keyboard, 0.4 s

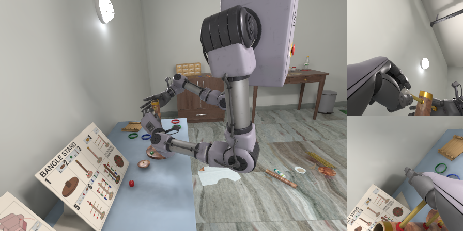R -155 340 1048, -42 24 -88, -76 44 48, 28, tips 56 104 74, 30 140 101, 5 154 102, -20 144 98, -44 123 85. L -124 325 893, 1 0 100, 70 71 0, 12, tips 14 -32 124, 21 -57 124, 5 -60 125, -12 -43 56, -28 -40 51. Base. Camera 1380, -3 36 93, 100 7 0

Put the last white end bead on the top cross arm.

R> x1 L> z5 thumb 0 3 0 index 0 -3 0 middle 0 -3 0
